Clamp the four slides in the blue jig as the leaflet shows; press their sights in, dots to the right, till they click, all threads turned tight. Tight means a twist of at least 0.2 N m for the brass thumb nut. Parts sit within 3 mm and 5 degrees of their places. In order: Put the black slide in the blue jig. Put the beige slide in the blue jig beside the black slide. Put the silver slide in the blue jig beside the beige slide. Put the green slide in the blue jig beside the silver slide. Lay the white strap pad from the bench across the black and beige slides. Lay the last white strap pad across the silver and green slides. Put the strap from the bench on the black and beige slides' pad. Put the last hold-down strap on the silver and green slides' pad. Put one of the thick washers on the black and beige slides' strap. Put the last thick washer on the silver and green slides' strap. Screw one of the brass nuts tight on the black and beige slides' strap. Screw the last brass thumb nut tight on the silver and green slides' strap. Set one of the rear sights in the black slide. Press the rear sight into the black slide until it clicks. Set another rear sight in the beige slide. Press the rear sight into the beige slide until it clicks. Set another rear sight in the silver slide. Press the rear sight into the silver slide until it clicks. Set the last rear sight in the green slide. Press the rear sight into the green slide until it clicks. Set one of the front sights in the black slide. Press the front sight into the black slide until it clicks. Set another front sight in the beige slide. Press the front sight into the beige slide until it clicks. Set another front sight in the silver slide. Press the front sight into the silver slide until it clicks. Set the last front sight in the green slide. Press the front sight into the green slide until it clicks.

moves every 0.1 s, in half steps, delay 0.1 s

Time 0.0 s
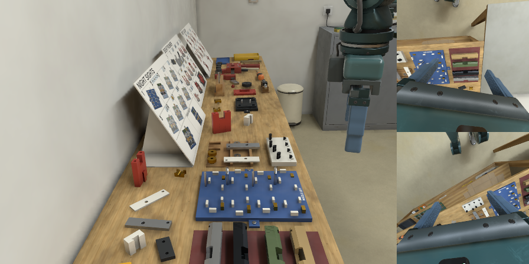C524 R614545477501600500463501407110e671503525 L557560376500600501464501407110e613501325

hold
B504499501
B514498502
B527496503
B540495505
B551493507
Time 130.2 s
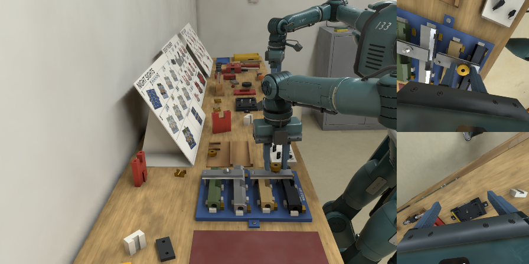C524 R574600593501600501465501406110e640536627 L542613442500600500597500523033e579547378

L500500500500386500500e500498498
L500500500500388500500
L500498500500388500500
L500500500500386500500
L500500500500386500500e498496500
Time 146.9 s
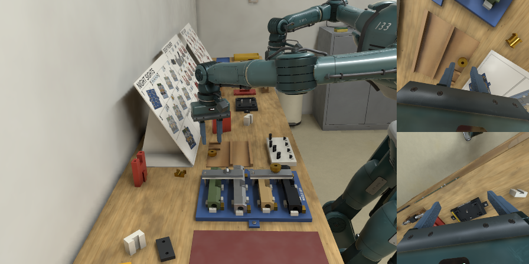C524 R574600593501600501465501406110e640536627 L503619491501600499402501481037e549549433

hold
hold
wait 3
L500498500
hold
hold
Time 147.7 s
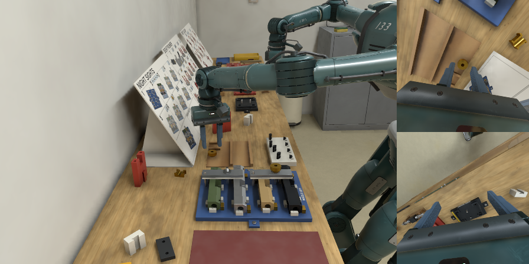C524 R574600593501600501465501406110e640536627 L503620491501600500402501482037e550550433

hold
L500518500
L500534502
L500536502
L500526502
L500514500
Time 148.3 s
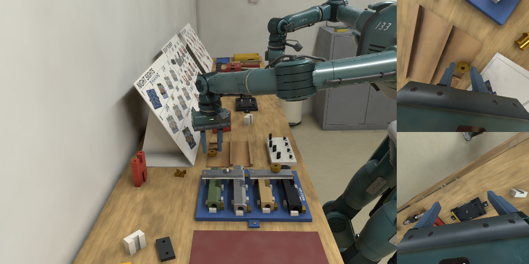C524 R574600593501600501465501406110e640536627 L503625491501600500402501482037e550553435

hold
hold
L500500500500500500463
hold
hold
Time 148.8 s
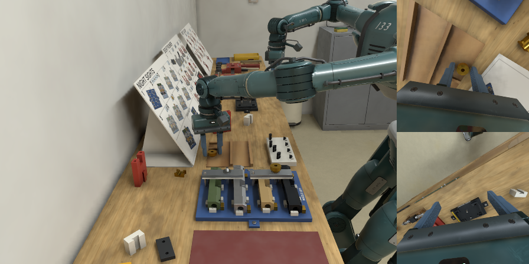C524 R574600593501600501465501406110e640536627 L503627491501600500402501482031e550553435

hold
hold
hold
L500478500
L501454496
L503430481500498500500
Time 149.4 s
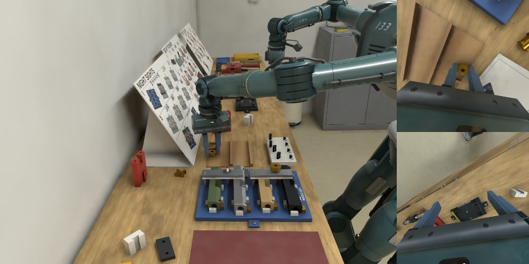C524 R574600593501600501465501406110e640536627 L503624491501600500402500482025e550551434

L507422460500496500500
L513436425500494500500
L520464393500492500500
L521486377500490498500e534482389
L523498374500490498500
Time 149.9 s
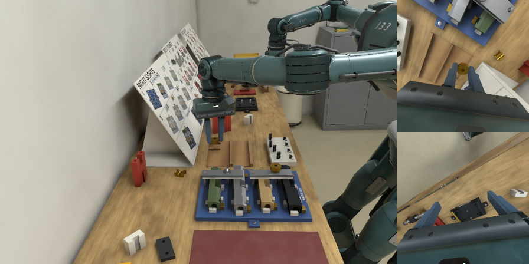C524 R574600593501600501465501406110e640536627 L506609473499600500403499477025e554543411

L521502385500492498500
L519504399500494498500
L514506427500494498500
L508510454
L502508477
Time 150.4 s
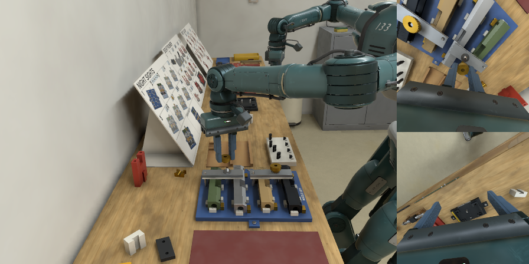C524 R574600593501600501465501406110e640536627 L511609447501600500405501470025e564543393

hold
hold
hold
L500504502
L502508502500500502500
L502512500
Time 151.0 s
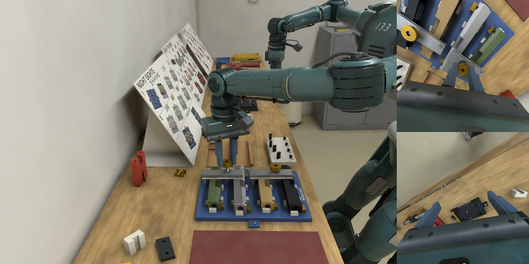C524 R574600593501600501465501406110e640536627 L511611445501600500405501470025e564544393

L500512500
L500508500
hold
hold
L500502502500546500500
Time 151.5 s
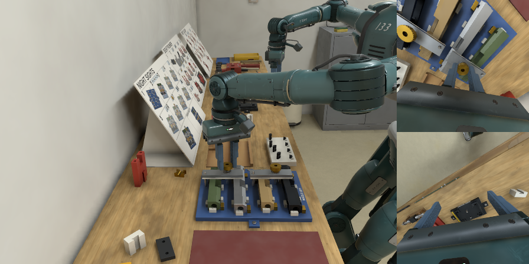C524 R574600593501600501465501406110e640536627 L511612445500600500405500470025e564544393

L500502502500592500500
L500502502500612500500e498498502
L500502502500614500500
L500502502500614500500
L500502502500614500500
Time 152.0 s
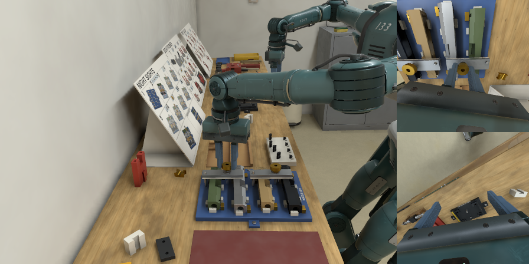C524 R574600593501600501465501406110e640536627 L511612445500600500420500560025e564544393

L500502502500614500500
L500502502500612500500e497498505
L500502502500614500500
L500502502500614500500
L500502500500614500500
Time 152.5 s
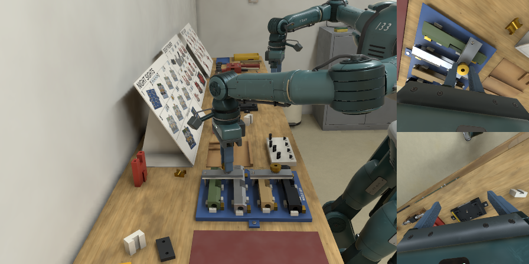C524 R574600593501600501465501406110e640536627 L511612445500600500502500600025e564545393

L500502500500614500500
L500502500500614500500e498498502
L500502500500612500500
L500502500500612500500
L500502500500614500500
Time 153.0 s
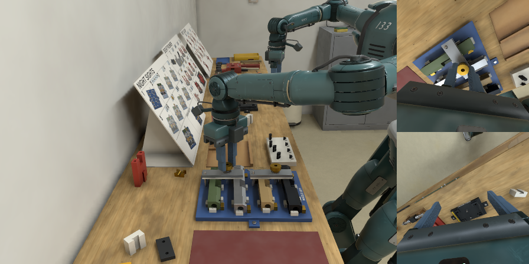C524 R574600593501600501465501406110e640535627 L511613445500600500587500549025e564545393

L500502500500614500500
Re502500500 L500502500500614500500e500496500
L500502500500612500500
L500502500500612500500
L500502500500614502500
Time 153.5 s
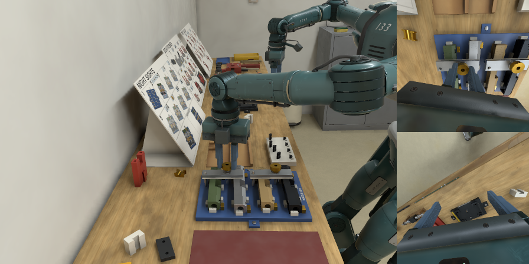C524 R574600594501600501465501406110e640535627 L511613445501600500586499449025e564545393

L500502500500614502500
L500500500500614500500
L500500500500612500500e498498502
L500500500500612500500
L498500500500606500500
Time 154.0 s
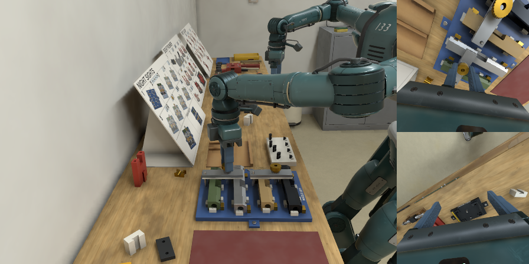C524 R574600593501600501465501406110e640535627 L511613445500600500499500400025e564545392

L498500500500568500500
hold
hold
hold
L500500502500500500510
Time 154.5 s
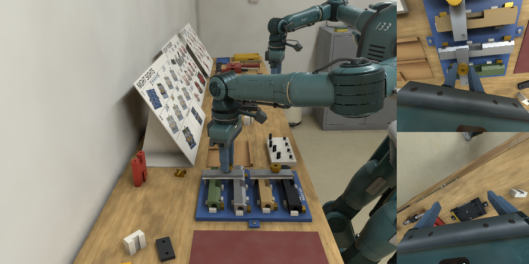C524 R574600593501600501465501406110e640535627 L511613445500600500460500408025e564546393

L500500502500500500509
hold
hold
L500500498500476500500
L500500498500434500500e502496500
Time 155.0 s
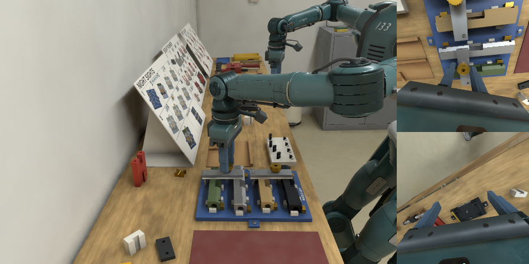C524 R574600593501600501465501406110e640535627 L511613445500600500466500406034e564546393

Re502506502 L500502500500404500500
L500500500500394500500
L500500500500392500500e500498502
L500500500500392500500
L500500500500394500500
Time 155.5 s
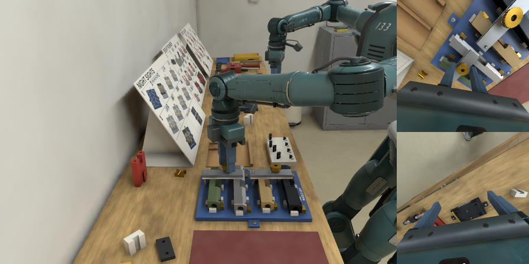C524 R574600593501600501465501406110e640536627 L511613445500600500556500417034e564545393

L500500500500394500500
L500500500500392500500e500496502
L500500500500392500500
L500500500500392502500
L500500500500392500500
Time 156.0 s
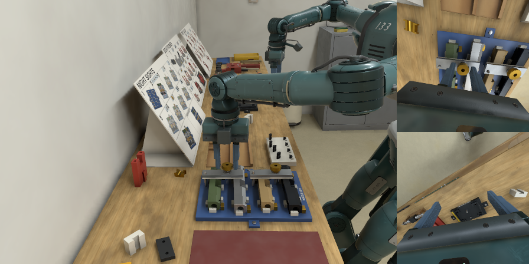C524 R574600593501600501465501406110e640536627 L511613445500600500600500502034e564545393

L500500500500394500500
L500500500500394500500e500494502
L500500500500394500500
L500500500500392500500
L500500500500392500500
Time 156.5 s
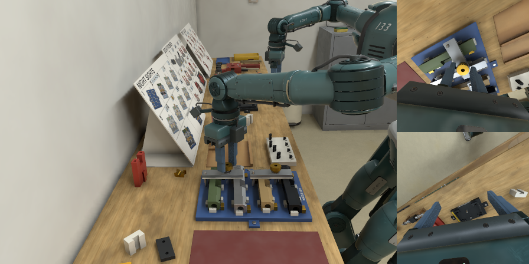C524 R574600593501600501465501406110e640536627 L511613445500600500554500584034e564545393

L500500500500392500500
L500500500500394500500
L500500500500394500500e500496500
L500500500500392500500
L500500500500392500500
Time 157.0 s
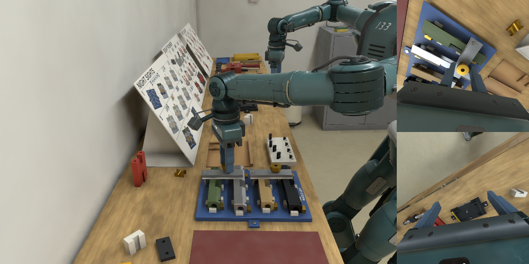C524 R574600593501600501465501406110e640535627 L511613445500600500459500591034e564545393

L500502500500394500500
Re502500500 L500500500500392500500e500494500
L500500500500392500500
L500498500500392500500
L500500500500394500500
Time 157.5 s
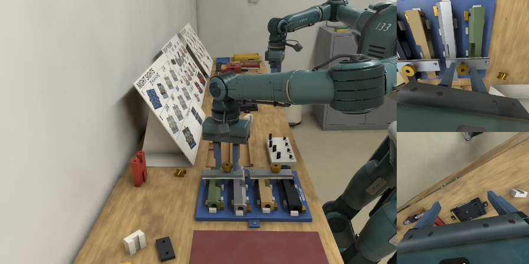C524 R574600593501600501465501406110e640535627 L511613445500600500401500515034e564544393

L500500500500394500500
L500500500500416500500
L500500500500458500500
hold
hold
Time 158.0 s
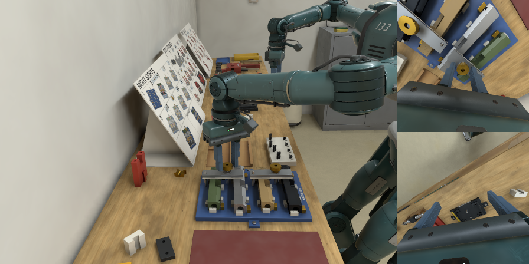C524 R574600593501600501465501406110e640535627 L511613445500600500409500459034e564545393

L500500500500500500466
hold
hold
hold
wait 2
L500500500500526500500
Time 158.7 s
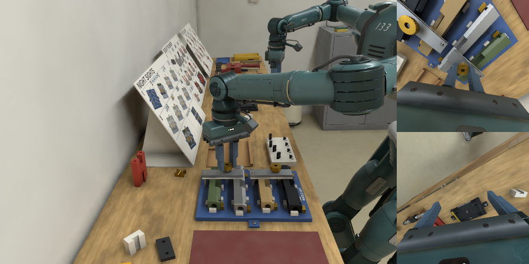C524 R574600593501600501465501406110e640535627 L511613445500600500409500458025e564545393

L500500500500570500500e498496502
L500500500500602500500
L500500500500610500500
L500500500500612500500
L500500500500614500500
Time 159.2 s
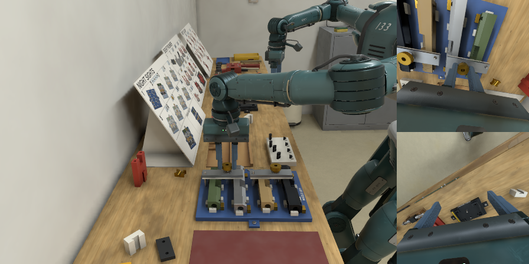C524 R574600593501600501465501406110e640535627 L511613445500600500409500541025e564545393

L500500500500614500500e497496505
L500500500500614500500
L500500500500612500500
L500500500500612500500
L500500500500614500500
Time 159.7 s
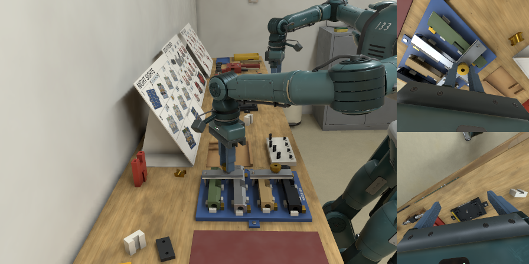C524 R574600593501600501465501406110e640535627 L511613445500600500479500598025e564545393

L500500500500614500500
L500500500500612500500e500496502
L500500500500612500500
L500500502500614502500
L500500502500614502500
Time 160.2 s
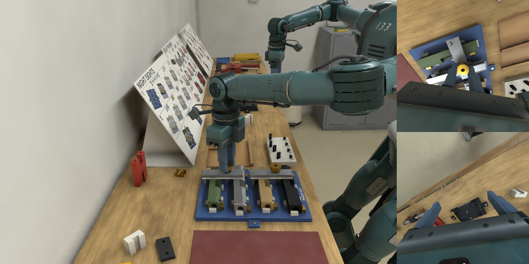C524 R574600593501600501465501406110e640535627 L511613445501600500574500567025e564545393

L500500502500612500500
L500500502500612500500e499496504
L500500502500614500500
L500500502500614500500
L500500502500614500500
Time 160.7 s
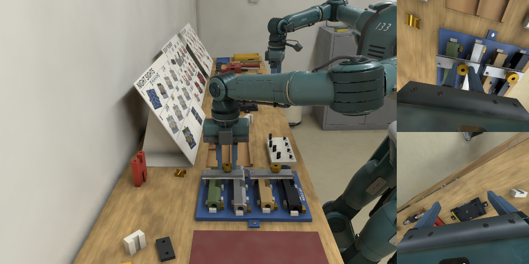C524 R574600593501600501465501406110e640535627 L511613445500600500592500460025e564545393

L500500502500614500500
L500500502500612500500
L500500502500612500500e502494502
L500498502500614500500
L500498502500614500500
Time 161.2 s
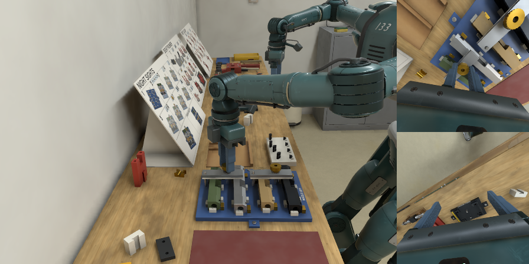C524 R574600593501600501465501406110e640535627 L511613445500600500522500402025e564545393

L500498502500588500500
L500498500500544500500
hold
hold
hold
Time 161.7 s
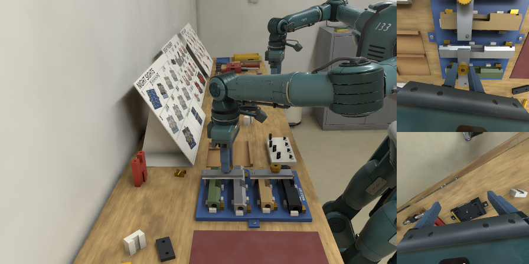C524 R574600593501600501465501406110e640535627 L511613445500600500471500404025e564546393

L500498502500500500510
L500498502500500500509
hold
hold
L500502498500476500500
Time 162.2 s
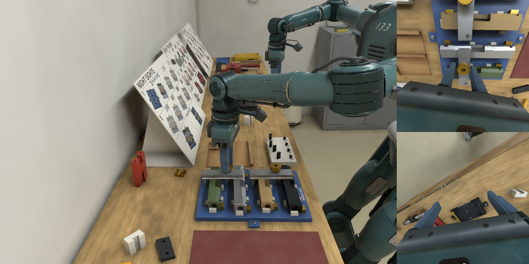C524 R574600593501600501465501406110e640535627 L511613445500600500471500404034e564545393

L500502498500434500500
L500500498500404500500
L500500500500396500500e500496502
L500500500500394500500
L500500500500394500500
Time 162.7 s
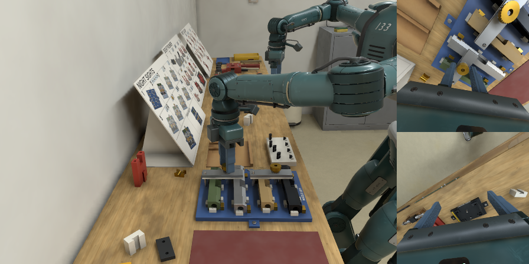C524 R574600593501600501465501406110e640535627 L511613445500600500548500413034e564545393

L500500500500394500500
L500500500500394500500
L500500500500394502500e502492500
L500500500500394502500
L500498500500394500500
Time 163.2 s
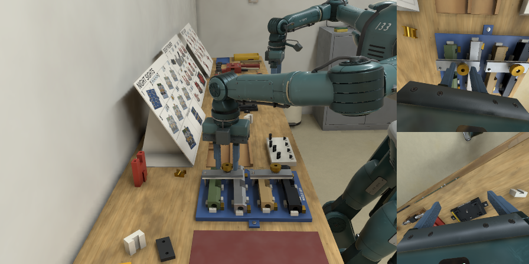C524 R574600593501600501465501406110e640535627 L511613445500600500600500501034e564545393

L500500500500394500500
L500502500500394500500
L502502500500394500500
L500500500500394500500
L500498500500394500500e500494502
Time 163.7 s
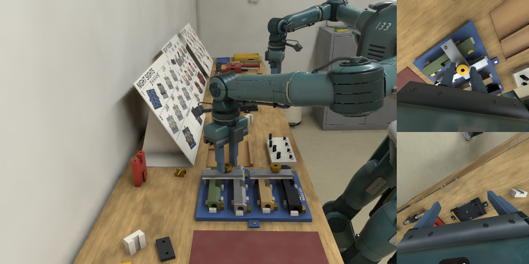C524 R574600593501600501465501406110e640535627 L511613445500600500562500578034e564545393

L500500500500394500500
L500500500500394500500
L500500500500394500500
L500500500500394500500
L500500500500394500500e502492500
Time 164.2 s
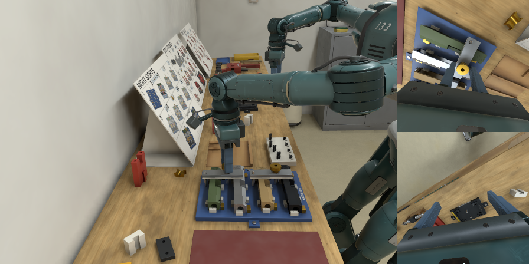C524 R574600593501600501465501406110e640535627 L511613445501600500461500592034e564545393

L500500500500394500500
L500500502500394500500
L500500500500394500500
L500500500500394500500
L500500500500394500500
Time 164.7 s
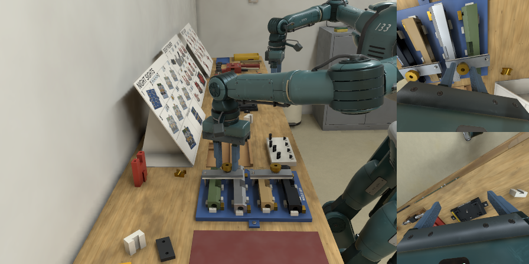C524 R574600593501600501465501406110e640536627 L511613445500600500404500528034e564545393

L500500500500394500500
L500500500500394500500e498494502
L500500500500418500466
L500500500500460500500
L500502500
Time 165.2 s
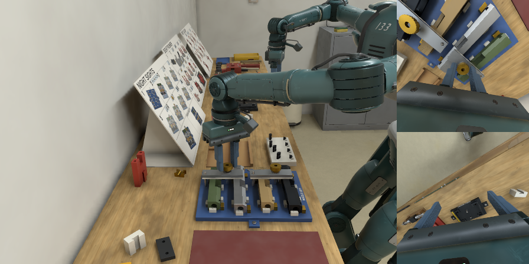C524 R574600593501600501465501406110e640535627 L511613445500600500411500454026e564544393

hold
L500502500500526500500
L500502500500570500500
L500502500500600500500
L500502500500612500500
